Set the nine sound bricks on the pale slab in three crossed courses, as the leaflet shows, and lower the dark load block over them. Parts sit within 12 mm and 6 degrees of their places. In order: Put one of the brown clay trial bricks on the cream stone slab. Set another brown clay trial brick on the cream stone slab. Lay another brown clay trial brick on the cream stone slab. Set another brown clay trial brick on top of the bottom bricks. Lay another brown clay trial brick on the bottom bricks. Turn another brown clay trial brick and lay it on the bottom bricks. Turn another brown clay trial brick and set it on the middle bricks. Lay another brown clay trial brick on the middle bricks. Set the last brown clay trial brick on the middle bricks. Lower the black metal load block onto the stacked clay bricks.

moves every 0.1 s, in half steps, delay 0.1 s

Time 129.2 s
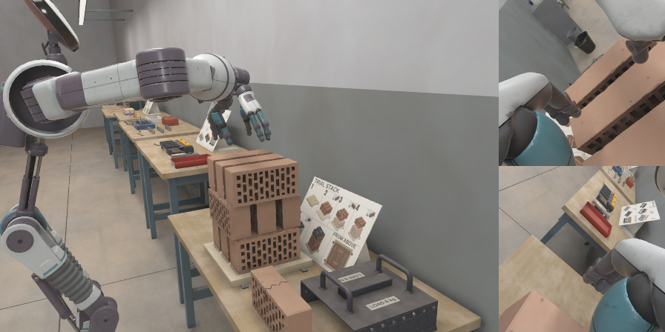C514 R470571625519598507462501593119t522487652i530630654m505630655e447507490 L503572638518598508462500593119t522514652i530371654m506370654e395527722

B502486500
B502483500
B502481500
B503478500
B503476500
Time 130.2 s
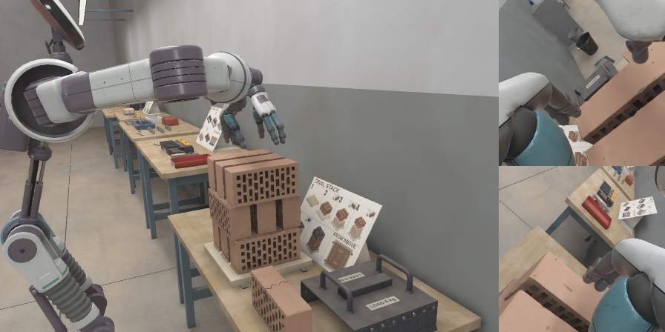C514 R483571605518598507462501593119t522487652i530630654m505630655e459507472 L516572618518598508462500593119t522514652i530371654m506370654e407527704

B505464500
B505463500
B505462500
B505461500
B505460500
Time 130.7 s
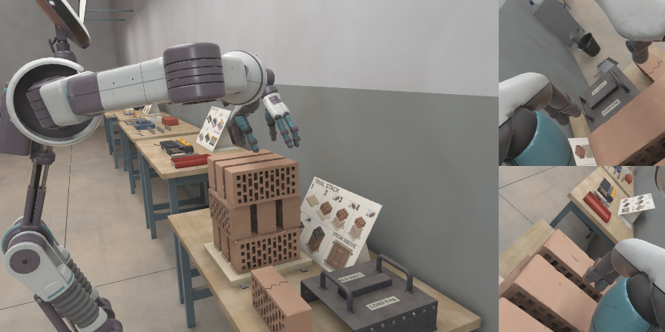C514 R494571588518598507462501593119t522487652i530630654m505630655e469507455 L527572601518598508462500593119t522514652i530371654m506370654e417527688

L499500498 B505459500
B505459500
B506459500
B506459500
B505459500
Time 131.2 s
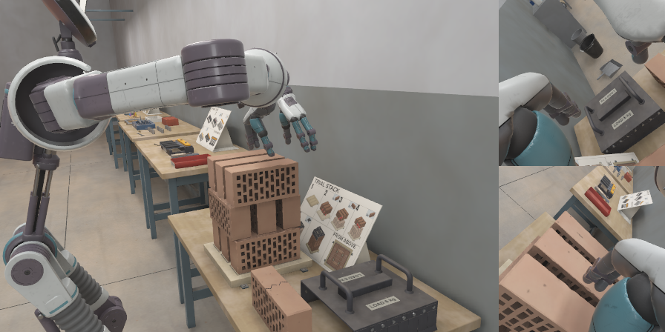C514 R505571570518598507462501593119t522487652i530630654m505630655e481507437 L538572582518598508462500593119t522514652i530371654m506370654e429527669

B505460500
B505461500
B505461500
B505462500
B505464500
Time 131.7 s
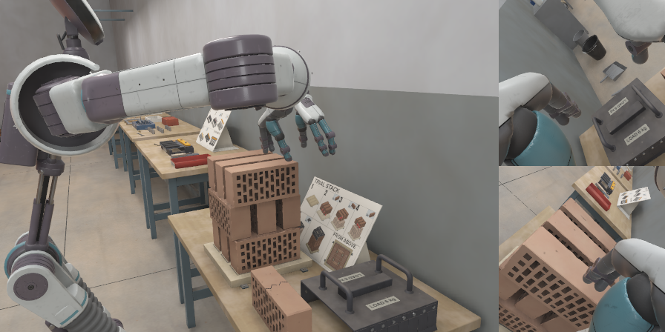C514 R517571552518598507462501593119t522487652i530630654m505630655e492507419 L550572565518598508462500593119t522514652i530371654m506370654e440527651

B504465500
B504466500
B504468500
B504471500
B504473500
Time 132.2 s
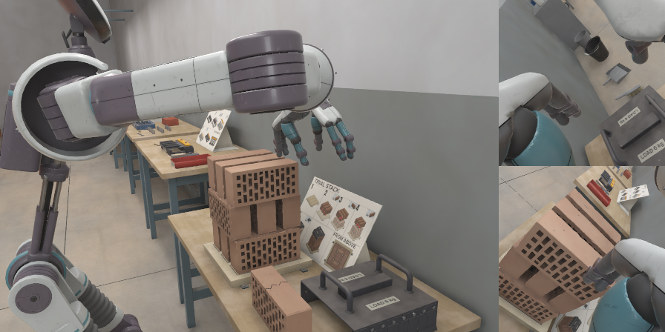C514 R527571537518598507462500593119t522487652i530630654m505630655e503507404 L560572549518598508462499593119t522514652i530371654m506370654e450527636

B503475500
B503477500
B503479500
B502481500
B502484500
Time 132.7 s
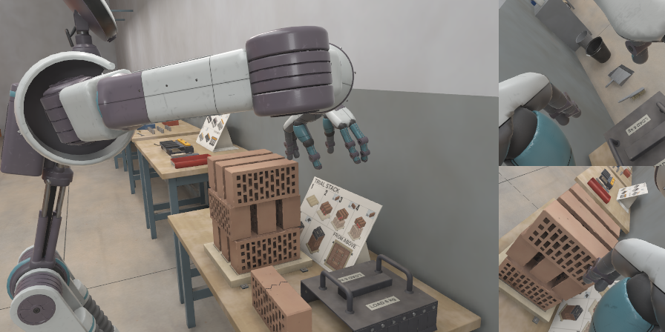C514 R534571526518598507462500593119t522487652i530630654m505630655e510507393 L567572539518598508462500593119t522514652i530371654m506370654e458527625

B502488500
B501491500
B501493500
B501495500
hold
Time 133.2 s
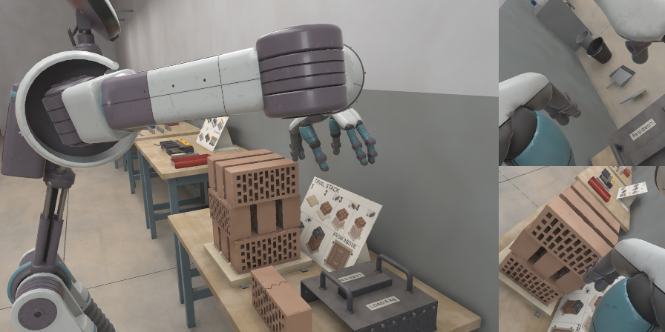C514 R537571522518598507462501593119t522487652i530630654m505630655e513507387 L570572534518598508462500593119t522514652i530371654m506370654e461527619

R500500500 B500498501
B499496502
B499493503
B500490503
B500487504
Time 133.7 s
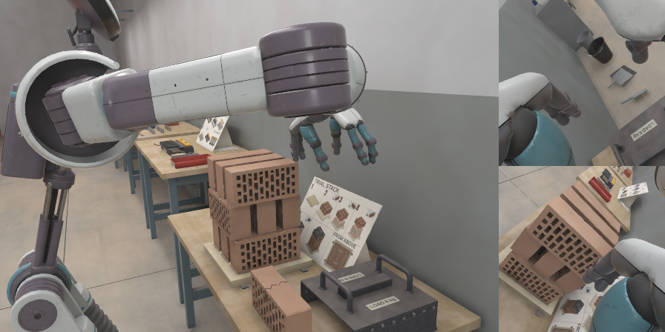C514 R537571521518598507462501592119t522487652i530630654m505630655e514507386 L570572534518598508462500592119t522514652i530371654m506370654e461527618

B500484505
B500481506
B500479507
B500477508
B500474509
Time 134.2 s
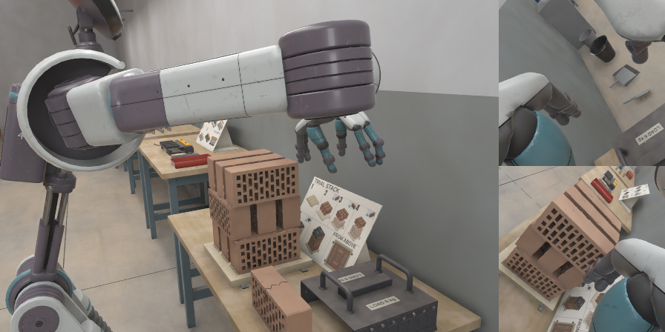C514 R541571516518598507460501591119t522487652i530630654m505630655e520507381 L573572529518598508460500591119t522514652i530371654m506370654e463527612

B500472509
B499470510
B499468511
B500466512
B500465512
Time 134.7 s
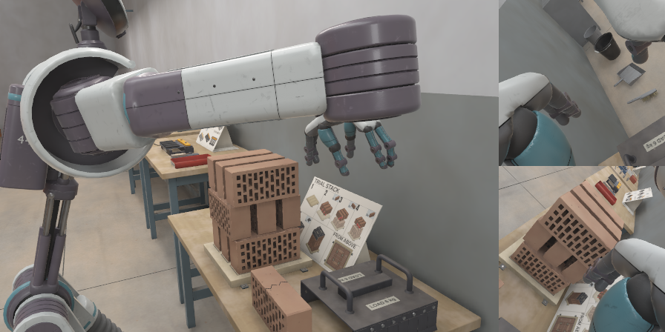C514 R547571507518598508456501590119t522487652i530630654m505630655e531507372 L579572522518598509456500590119t522514652i530371654m506370654e465527601

B500464512
B500462512
B500461513
B500460514
B500460514
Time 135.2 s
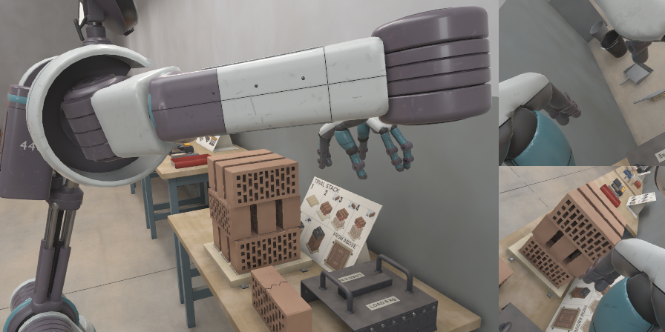C514 R555571497517598509452501588119t522487652i530630654m505630655e545507362 L586572513517598510452500588119t522514652i530371654m506370654e468527587

B499460513
B499459513
B500459514
B500459514
B500459514
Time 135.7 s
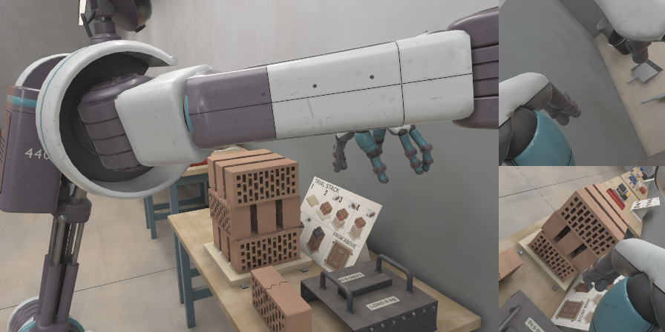C514 R563571486517598510448501585119t522487652i530630654m505630655e561507351 L594572504517598511448500585119t522514652i530371654m506370654e473527572

B500460514
B500461513
B500462513
B500463513
B499464512
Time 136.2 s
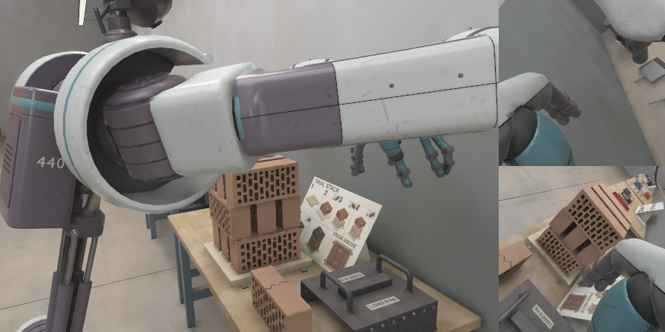C514 R573571477516598511444501583119t522487652i530630654m505630655e577507341 L602572496516598511444500583119t522514652i530371654m506370654e478527558

B499466511
B500467511
B500469511
B500471510
B500474509
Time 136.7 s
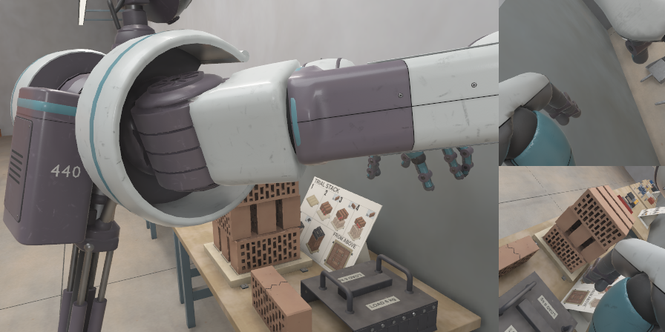C514 R581571469516598511440500580119t522487652i530630654m505630655e591507333 L610572489516598512440500580119t522514652i530371654m506370654e483527545

B500476508
B500478507
B499480506
B499483506
B500486505
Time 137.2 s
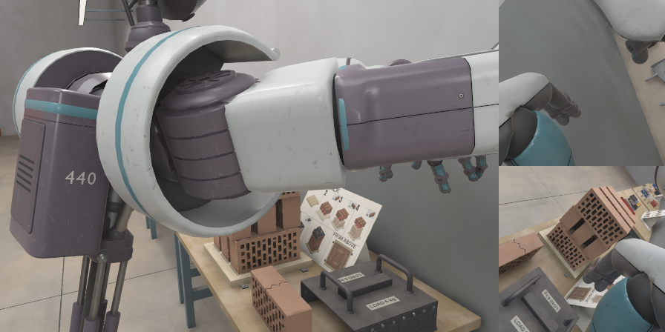C514 R587571463516598512438500578119t522487652i530630654m505630655e601507328 L615572485515598512438500579119t522514652i530371654m506370654e487527537

B500488504
B500491503
B500494502
hold
hold
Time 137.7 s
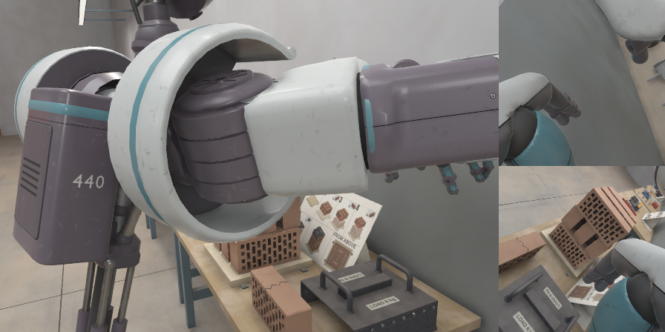C514 R589571461515598512437500578119t522487652i530630654m505630655e605507326 L617572483515598513437500578119t522514652i530371654m506370654e489527533

hold
hold
hold
hold
hold
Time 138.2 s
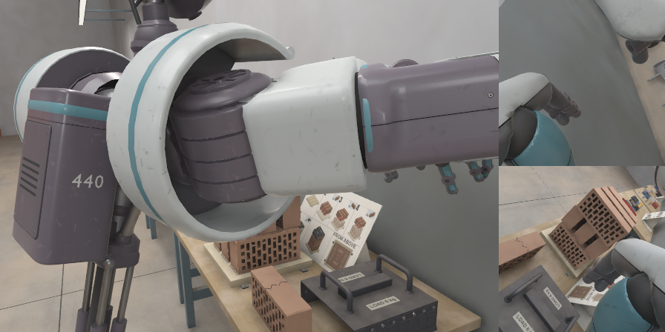C514 R589571462516598512437501578119t522487652i530630654m505630655e605507326 L617572483515598513437500578119t522514652i530371654m506370654e489527533

hold
hold
hold
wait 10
Le498484501
Le499460503
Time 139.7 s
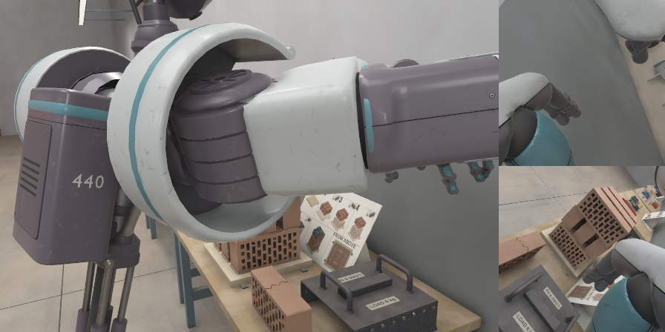C514 R589571461516598512437501578119t522487652i530630654m505630655e605507326 L617572483515598513437500578119t522514652i530371654m506370654e489527533

L500498500e496444502
Le498442501
Le499442498
Le500444496
Le499456494
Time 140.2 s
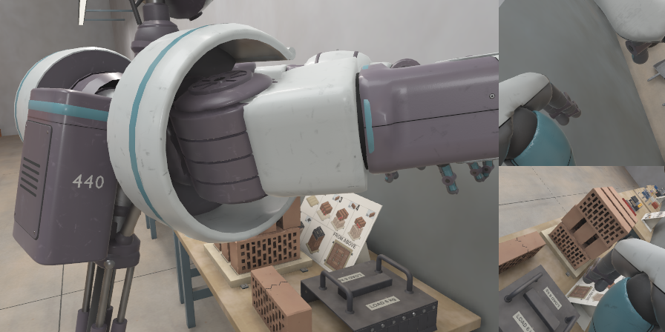C514 R589571461516598512437501578119t522487652i530630654m505630655e605507326 L617572483515598513437499578119t522514652i530371654m506370654e488514533

hold
hold
hold
hold
hold
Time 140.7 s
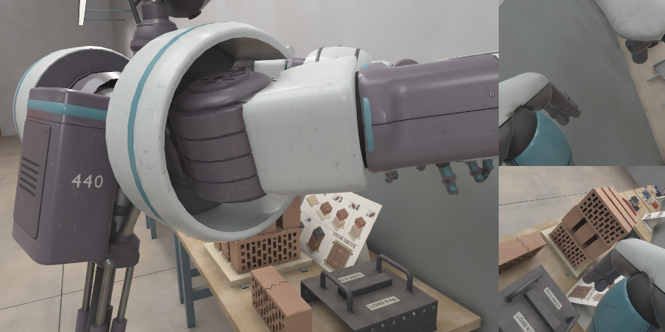C514 R589571461516598512437501578119t522487652i530630654m505630655e605507326 L617572483515598513437500578119t522514652i530371654m506370654e488508533

hold
R492508502500508500500t500507502i500499501m500499500 L501508506501506502500t500499500i500502500m500502500
R482520505498516501500t500510502i500495501m500495500 L502520517502514504500t500496501i500505501m500505500
R471532508496524502500t500513501i500493501m500492500 L503534528503524505500t500493501i500508500m500508500
R464540514496530502500t499512500i500491501m500490500 L504542534505530504500t499490501i500507499m500510500
